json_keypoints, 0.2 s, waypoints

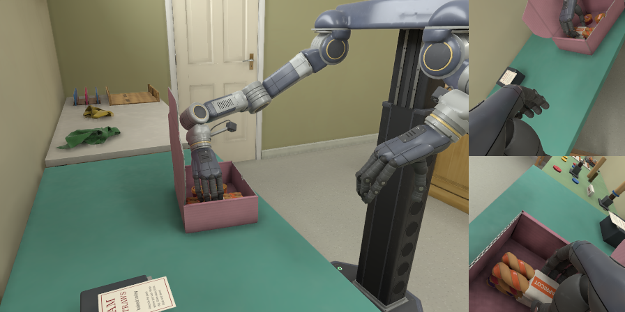R 578 -55 52, -8 1 -100, 18 98 0, 38, tips 15 18 124, 21 71 125, 4 71 125, -12 70 122, -28 68 109. L 391 346 203, 0 0 -100, -82 57 0, 76, tips 15 -1 124, 21 -92 126, 3 -92 126, -12 -92 121, -28 -94 107. Base. Camera 891 715 485, -41 -84 -35, -90 44 0
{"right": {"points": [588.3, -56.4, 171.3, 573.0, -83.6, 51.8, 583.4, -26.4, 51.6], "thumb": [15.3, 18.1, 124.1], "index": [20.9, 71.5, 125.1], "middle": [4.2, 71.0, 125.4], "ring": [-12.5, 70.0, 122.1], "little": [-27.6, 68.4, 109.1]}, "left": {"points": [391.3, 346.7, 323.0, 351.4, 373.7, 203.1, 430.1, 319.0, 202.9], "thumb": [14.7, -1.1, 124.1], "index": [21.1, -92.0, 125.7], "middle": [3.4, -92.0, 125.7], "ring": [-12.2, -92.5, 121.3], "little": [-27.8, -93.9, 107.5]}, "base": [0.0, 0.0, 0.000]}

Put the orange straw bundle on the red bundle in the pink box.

{"right": {"points": [588.5, -56.2, 173.3, 572.9, -82.4, 53.9, 583.5, -27.6, 53.5], "thumb": [15.3, 18.6, 124.1], "index": [20.8, 71.1, 125.5], "middle": [4.2, 69.9, 125.3], "ring": [-12.3, 68.9, 121.8], "little": [-27.5, 68.7, 109.1]}, "left": {"points": [404.3, 328.6, 333.0, 372.4, 351.3, 212.9, 436.4, 305.9, 213.0], "thumb": [14.7, -12.1, 125.1], "index": [21.1, -83.0, 125.7], "middle": [4.4, -82.0, 125.7], "ring": [-12.2, -81.5, 121.3], "little": [-27.8, -84.4, 109.5]}, "base": [-0.3, 0.3, 0.000]}
